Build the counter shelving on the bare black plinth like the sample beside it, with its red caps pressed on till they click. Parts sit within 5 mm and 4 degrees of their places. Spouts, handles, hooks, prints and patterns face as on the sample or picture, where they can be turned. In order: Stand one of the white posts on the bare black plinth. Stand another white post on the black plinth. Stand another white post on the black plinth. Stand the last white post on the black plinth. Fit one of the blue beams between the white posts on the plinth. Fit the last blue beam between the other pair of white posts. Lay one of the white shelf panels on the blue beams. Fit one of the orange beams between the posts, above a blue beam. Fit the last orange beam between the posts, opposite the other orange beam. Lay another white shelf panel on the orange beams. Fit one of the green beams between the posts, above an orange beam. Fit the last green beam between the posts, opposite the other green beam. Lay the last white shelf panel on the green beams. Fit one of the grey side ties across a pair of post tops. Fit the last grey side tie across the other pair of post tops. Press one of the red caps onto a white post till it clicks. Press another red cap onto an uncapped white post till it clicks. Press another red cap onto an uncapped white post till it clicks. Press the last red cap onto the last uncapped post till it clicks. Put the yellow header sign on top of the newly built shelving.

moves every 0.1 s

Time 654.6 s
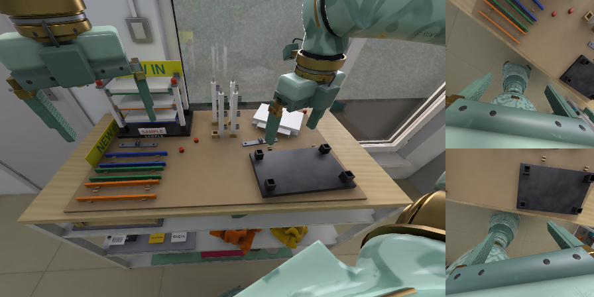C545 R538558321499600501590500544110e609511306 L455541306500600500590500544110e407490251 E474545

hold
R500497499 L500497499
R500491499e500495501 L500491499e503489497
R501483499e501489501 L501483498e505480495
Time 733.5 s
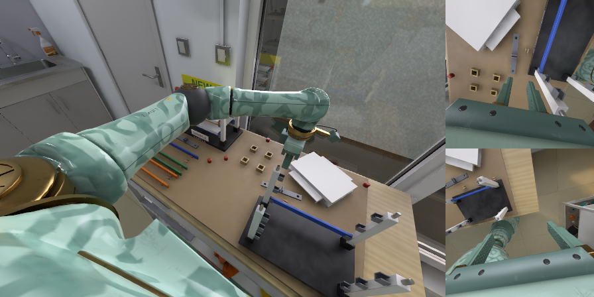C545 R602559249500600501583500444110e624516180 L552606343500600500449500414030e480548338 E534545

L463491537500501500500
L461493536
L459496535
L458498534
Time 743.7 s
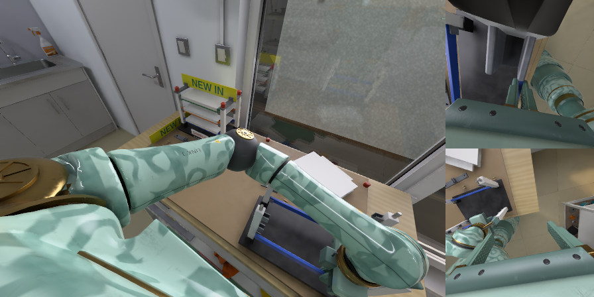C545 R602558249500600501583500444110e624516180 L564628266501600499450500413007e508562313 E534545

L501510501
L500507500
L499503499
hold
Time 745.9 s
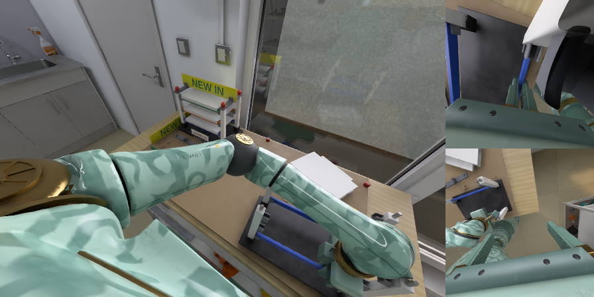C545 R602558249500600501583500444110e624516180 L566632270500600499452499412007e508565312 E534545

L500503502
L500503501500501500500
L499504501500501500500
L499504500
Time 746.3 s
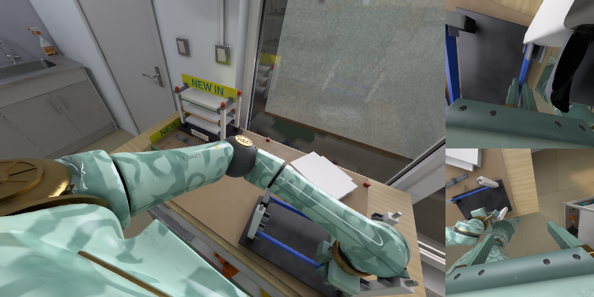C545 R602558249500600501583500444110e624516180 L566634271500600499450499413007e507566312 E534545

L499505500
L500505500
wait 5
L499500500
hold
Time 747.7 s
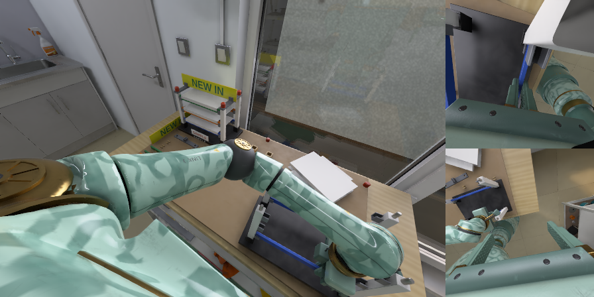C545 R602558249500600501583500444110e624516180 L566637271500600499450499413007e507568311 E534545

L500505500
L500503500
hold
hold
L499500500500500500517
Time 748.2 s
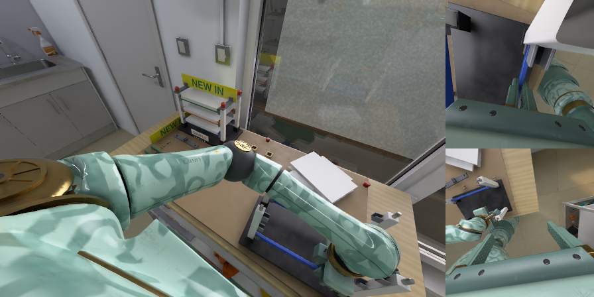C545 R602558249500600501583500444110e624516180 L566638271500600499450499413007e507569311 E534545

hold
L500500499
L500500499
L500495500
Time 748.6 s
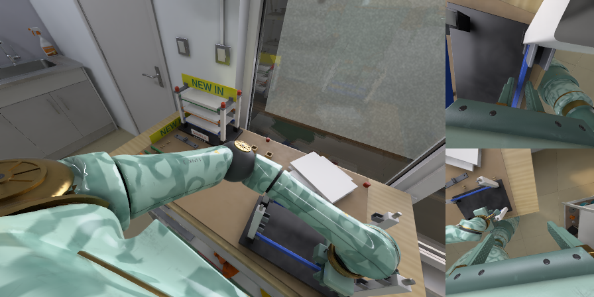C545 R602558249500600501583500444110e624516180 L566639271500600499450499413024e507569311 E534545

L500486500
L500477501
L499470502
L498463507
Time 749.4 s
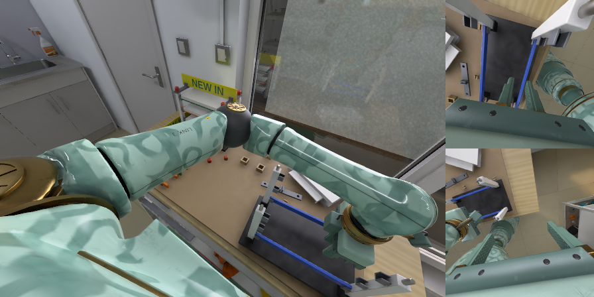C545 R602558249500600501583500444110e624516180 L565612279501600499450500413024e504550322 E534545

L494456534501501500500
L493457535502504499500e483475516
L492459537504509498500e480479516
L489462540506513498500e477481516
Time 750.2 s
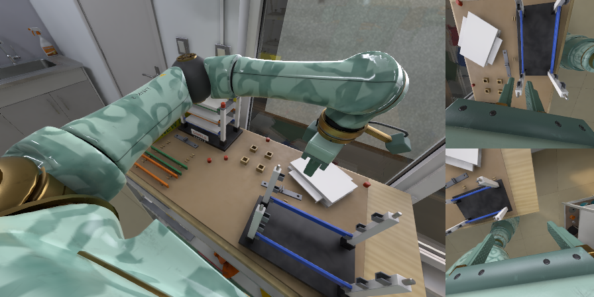C545 R602558249500600501583500444110e624516180 L555579313509599511429514431024e482533337 E534545

L468493545509515498500
L465498542509515499500e455516513
L461499540509515499500
L457500537509515500500
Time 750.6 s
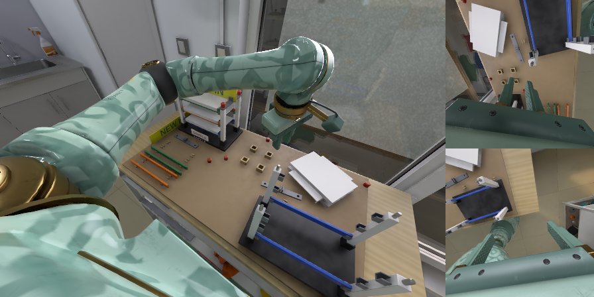C545 R602558249500600501583500444110e624516180 L538576335516596522414525455024e461539343 E534545

L456500533509515500500
L454499531510515500500
L453499527510514501500
L456500522509512501500
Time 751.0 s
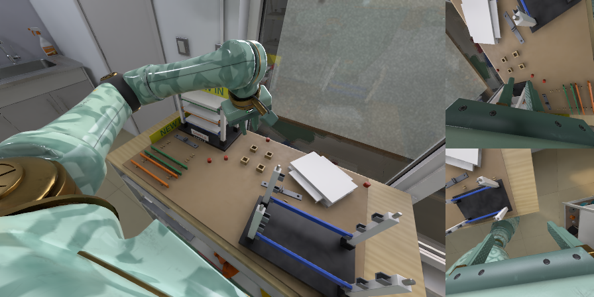C545 R602558249500600501583500444110e624516180 L517576349522592532407529479024e437545342 E534545

L463500517506507501500
L471499513503503501500
L480499509
L488500505500500500500
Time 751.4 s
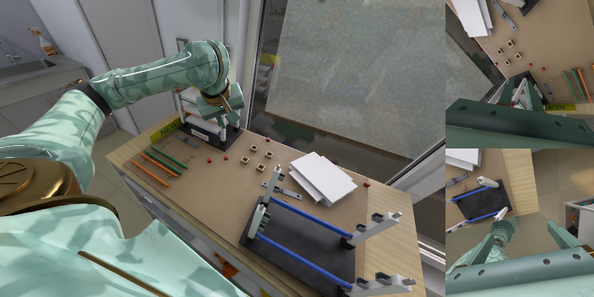C545 R602558249500600501583500444110e624516180 L504576355524590535405530487024e422546338 E534545

L494500502
hold
hold
hold
R500500500
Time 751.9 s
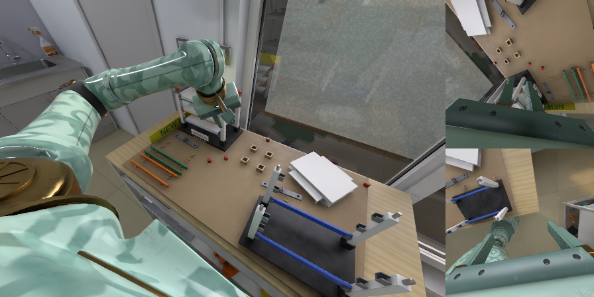C545 R602558249500600501583500444110e624516180 L503576356524591535405530487024e420546337 E534545

R501500504501499500500
R503502510503499500500
R505504517505498500500 L500500500
R507505525508496500500
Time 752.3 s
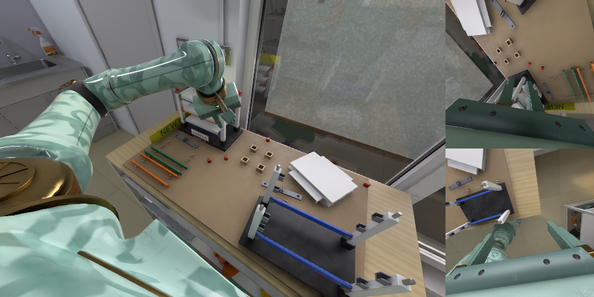C545 R603559253500600505584502445110e624517182 L503576356524590535405530487024e420546337 E534545

R510507533510494500500
R513508540513493498500
R516509548516491497500e504508515
R519510553518488495500e504510516
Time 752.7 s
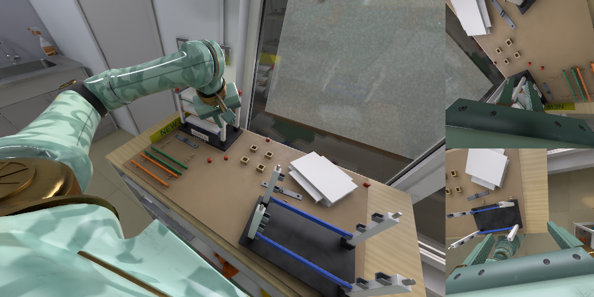C545 R608562267500598519588509454110e626520188 L503576356523591535405530487024e420546337 E534545

R522511559520486492500e505515518
R525511563522485489500e505519519
R527510564524483485500
R527510562524481481500
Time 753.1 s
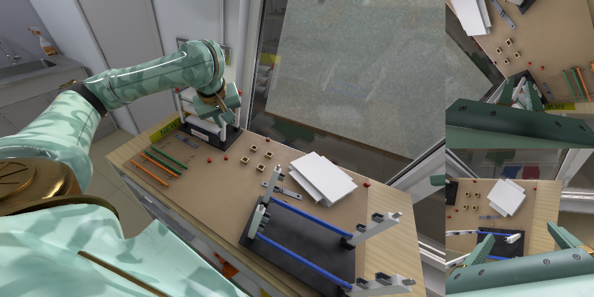C545 R619567297506586551598506480110e628527197 L503576356523591535405530487024e420546337 E534545

R527510561524480477500
R525511556523479474500e501533516
R521513549522479472500e499538515
R517515541521479469500e497539513
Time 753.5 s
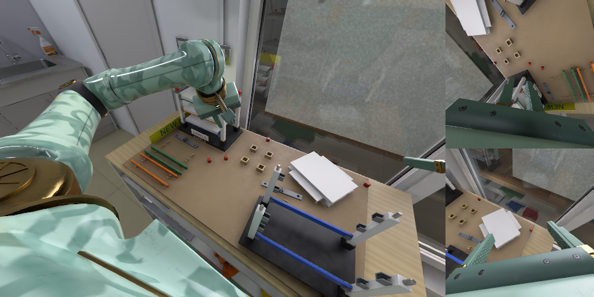C545 R630572322512560579596471507110e628540206 L503576356523591535405530487024e420546337 E534545

R513518533519480466500e495539509
R507522525517481466500e494538507
R500526518515481466500e492539505
R495529510513482467500e490539502
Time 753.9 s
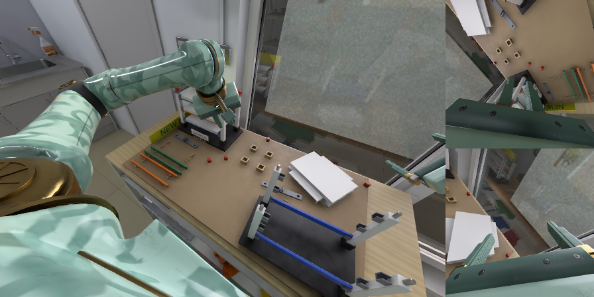C545 R633582334510532594565426518110e626556210 L503576356524591535405530487024e420546337 E534545

R490531503511484469500
R487534498509485471500
R485534495507487475500
R484532493506488478500
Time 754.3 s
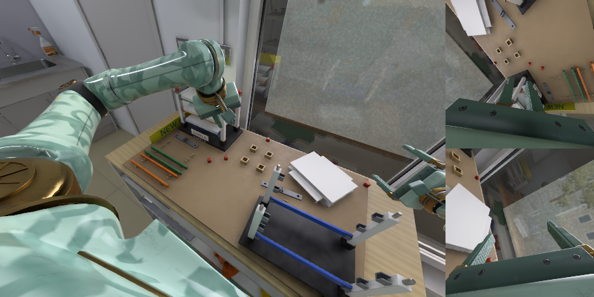C545 R629594334500518598527405517110e621570210 L503576356524591535405530487024e420546337 E534545

R484530491505489481500
R485525490504491485500
R488519492503494490500
R493513494502496493500
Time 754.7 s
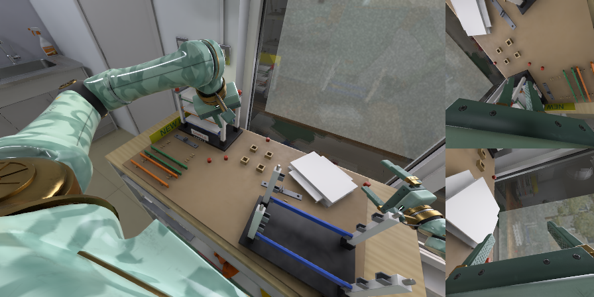C545 R623607330489512599498401512110e617578208 L503576356524591535405530487024e420546337 E534545

R496507497
R498502499500499499500
hold
hold
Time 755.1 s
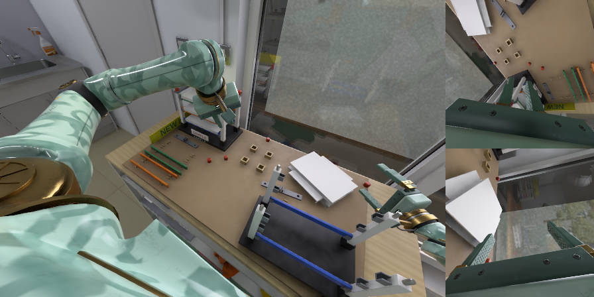C545 R621609330487511599494401511110e617579208 L503576356524591535405530487024e420546337 E534545

hold
R500507500
R500517500500500500460
R500530500500500500460
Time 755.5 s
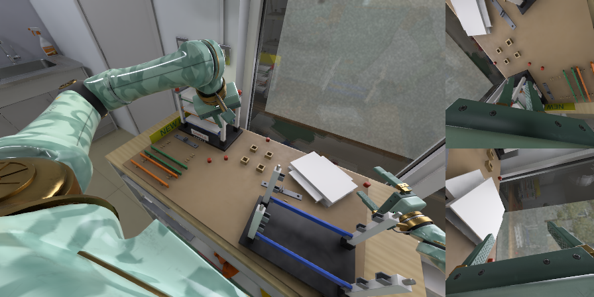C545 R622615330487511599494401511110e615581209 L503576356524591535405530487024e420546337 E534545

R500538499500500500460
R499540499
R499536500
R500525500500500500480
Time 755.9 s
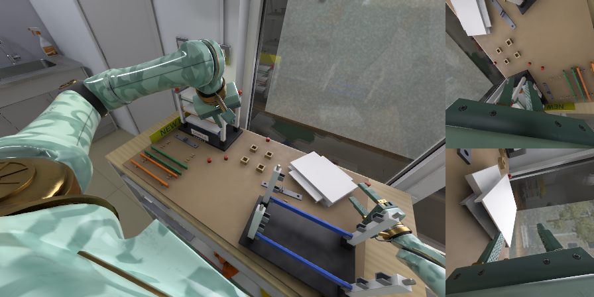C545 R621631330487511599495401511063e608588215 L503576356523591535405530487024e420546337 E534545

R500516499
R500508499
R500502500
hold
hold
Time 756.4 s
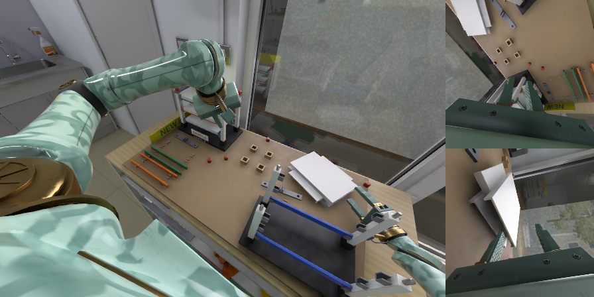C545 R622634330487511599494401511063e605590218 L503576356524591535405530487024e420546337 E534545

hold
hold
R500499499
hold
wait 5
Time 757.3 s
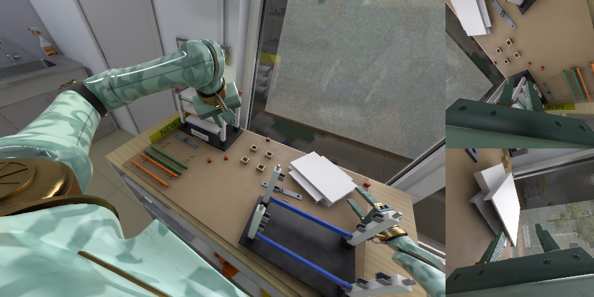C545 R622634330487511599494401511063e606590218 L503576356524591535405530487024e420546337 E534545

R499502502
R499505505500501500500
R499505507
R499504508
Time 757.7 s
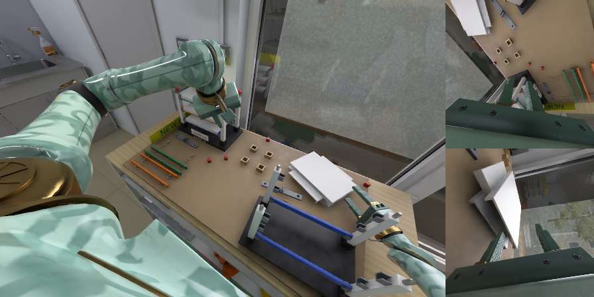C545 R621636332488511599495401511063e604591221 L503576356524591535405530487024e420546337 E534545

R499502508
R499500509
R499499509
R499500509
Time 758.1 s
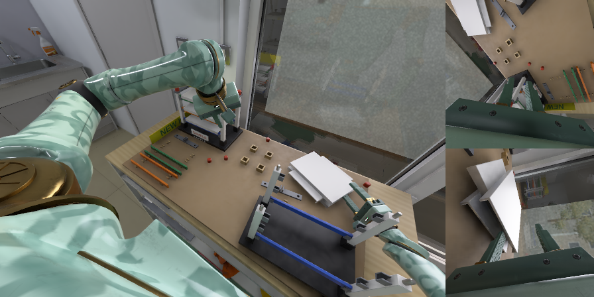C545 R621637336488511599495401511063e601590227 L503576356524591535405530487024e420546337 E534545

R499500509
R498499508
R498499507
R500500506
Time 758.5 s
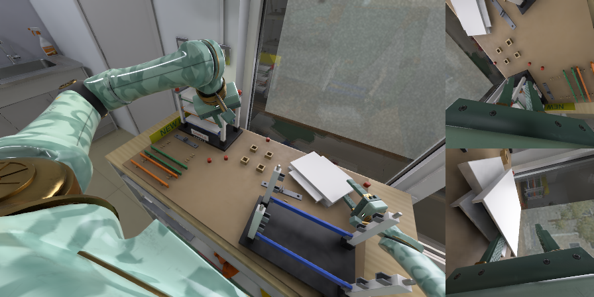C545 R620637339488511599495401511063e599589232 L503576356524591535405530487024e420546337 E534545

hold
R500500501
hold
R500499500500500500486
hold
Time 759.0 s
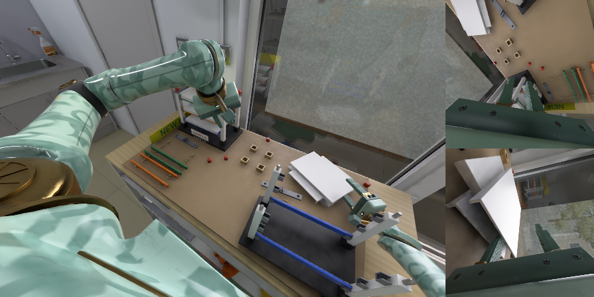C545 R620637340488511599495401511052e597589234 L503576356524591535405530487024e420546337 E534545

hold
hold
R499499500500500500486
hold
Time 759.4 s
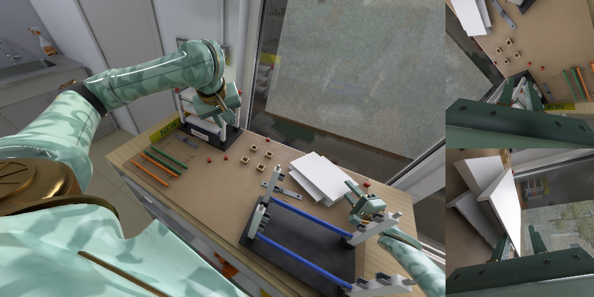C545 R620637340488512599495401511036e597589234 L503576356524591535405530487024e420546337 E534545

hold
hold
R500499499500500500486
hold
hold
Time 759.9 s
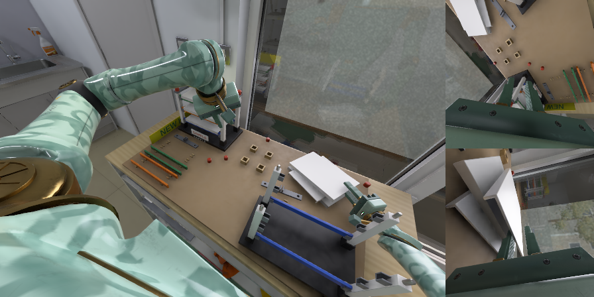C545 R620637340488512599495401511022e598589234 L503576356524591535405530487024e420546337 E534545

hold
R500500500500500500487
hold
hold
hold
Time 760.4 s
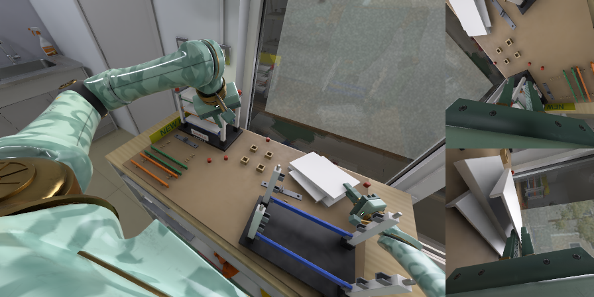C545 R620637340488512599495401511008e597589234 L503576356524591535405530487024e420546337 E534545

R500499499501500500492
hold
R500499500500500500500
hold
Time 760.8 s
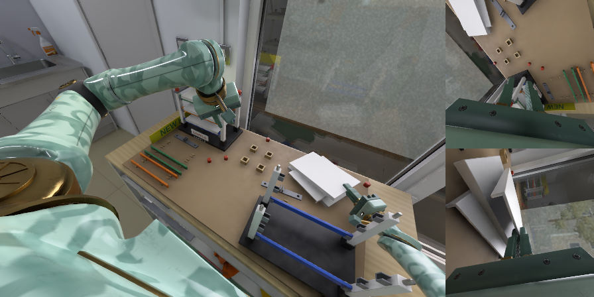C545 R620637340488511599495401511003e597589234 L503576356524591535405530487024e420546337 E534545

hold
hold
R500491498502500501500
R500482498505500502500
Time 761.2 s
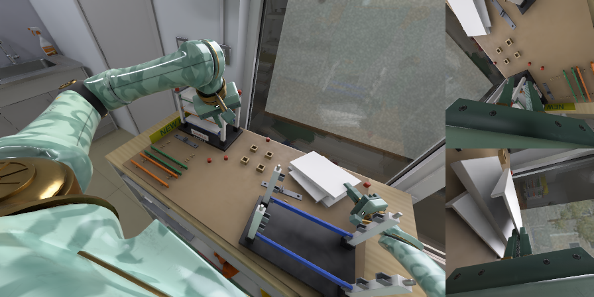C545 R621635340488510599496401510003e598589233 L503576356524591535405530487024e420546337 E534545

R501476497507500503500
R500474497507500504500
R498470497505498503500
R496466495503495501500
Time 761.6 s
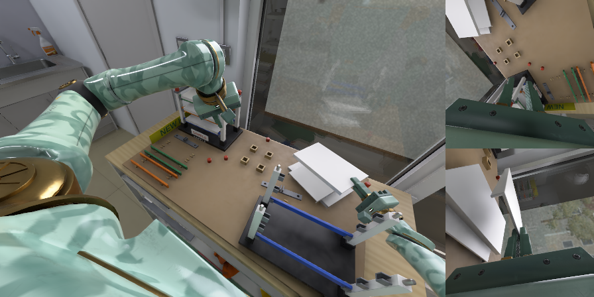C545 R620625339487503599499400503003e604589225 L503576356524591535405530487024e420546337 E534545

R493457491502491501500
R489451486501488501500
R487448483501487501500
R486448481502486501500
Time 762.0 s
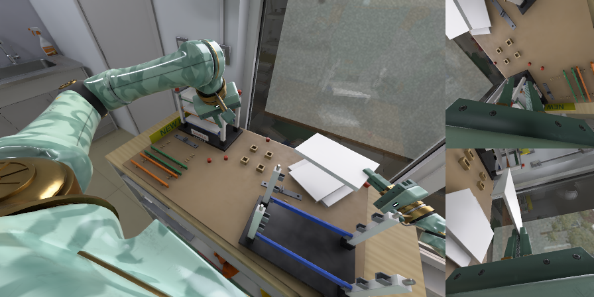C545 R615602333469502595499400501004e616578215 L503576356524591535405530487024e420546337 E534545

R484449479502486501500e522466482
R482449476502486501500
R479454470501486502500
R476462465501486502500
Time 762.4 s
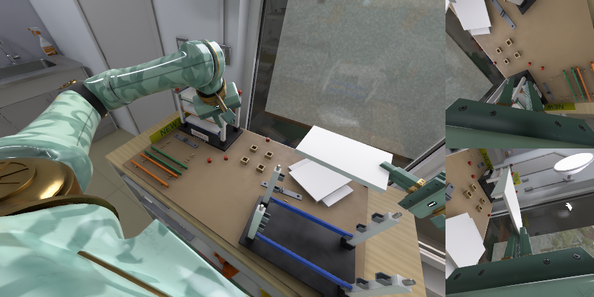C545 R607582321449500586500400500004e624564205 L503576356524591535405530487024e420546337 E534545

R473469460502485501500
R471477456502486501500
R471487454501491502500
R471495454
